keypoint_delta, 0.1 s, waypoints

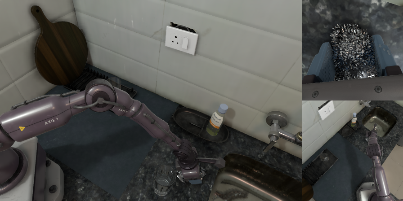R 204 724 300, 41 91 -2, -3 0 -100, 56. Camera 749, 4 75 66, 100 -6 0

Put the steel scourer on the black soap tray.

R500500500500500492500501509
